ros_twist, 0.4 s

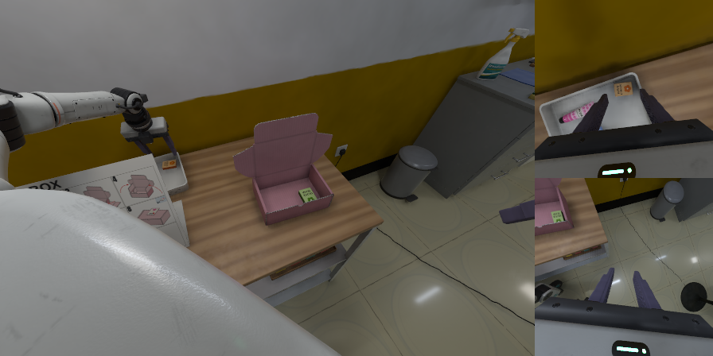R 530 -248 1054, 34 6 -94, 44 -89 10, 44. L 433 700 829, 18 18 -97, 73 -68 0, 74. Base. Head 32 49. Camera 137 41 1363, 56 35 -75, 52 -85 0

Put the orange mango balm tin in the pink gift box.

right_twist: {linear: {x: 0.000, y: 0.000, z: 0.000}, angular: {x: 0.00, y: 0.00, z: 0.00}}
right_gripper: {position: 0.044}
left_twist: {linear: {x: -0.017, y: 0.034, z: -0.084}, angular: {x: 0.00, y: 0.00, z: -0.04}}
left_gripper: {position: 0.074}
cmd_vel: {linear: {x: 0.000, y: 0.000}, angular: {z: 0.000}}
head: {pan: 0.00, tilt: 0.00}
